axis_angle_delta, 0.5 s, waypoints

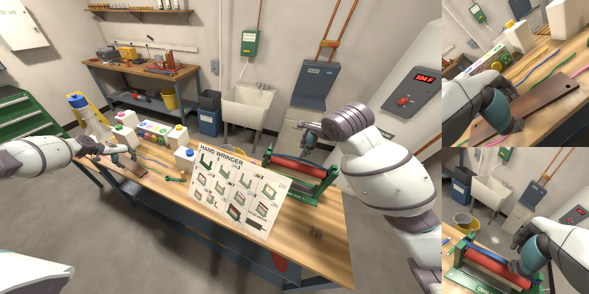R 644 -271 286, 3 0 -100, 96 -27 3, 26, tips 21 35 153, 33 81 155, 9 81 154. L 643 687 22, 1 -1 -100, -91 42 -1, 50, tips 21 -22 153, 34 -93 155, 9 -93 154. Base. Camera 143 14 727, 71 12 -69, 16 -99 0

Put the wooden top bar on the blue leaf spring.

right position: 0.0 0.0 0.0; gripper: 2.6; thumb: 0.0 0.0 0.0; index: 0.0 0.0 0.0; middle: 0.0 0.0 0.0
left position: 0.0 0.0 2.4; gripper: 3.5; thumb: 0.2 -2.8 -0.6; index: -0.1 1.6 -0.3; middle: 0.0 1.5 -0.4
base: 0.0 0.0 0.0
